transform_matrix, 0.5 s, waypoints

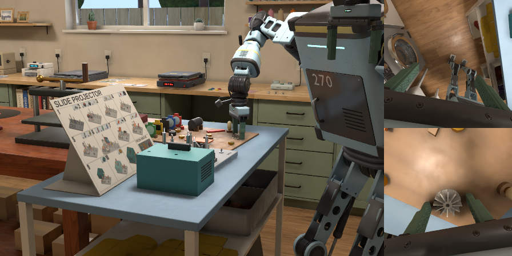R 173 -471 823, 0 0 -100, -18 -98 0, 69. L 333 313 1198, 0 0 -100, 15 -99 0, 110. Base. Camera 1175 1206 1282, -42 -88 -22, -90 43 0
right matrix: 0.985 -0.175 -0.004 0.173 -0.175 -0.985 0.000 -0.471 -0.004 0.001 -1.000 0.823; gripper: 0.069
left matrix: 0.989 0.149 -0.002 0.333 0.149 -0.989 -0.003 0.313 -0.002 0.002 -1.000 1.198; gripper: 0.110
base: 0.000 0.000 0.000

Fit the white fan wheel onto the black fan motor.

right matrix: 0.984 -0.176 -0.004 0.173 -0.176 -0.984 0.000 -0.471 -0.004 0.001 -1.000 0.823; gripper: 0.021
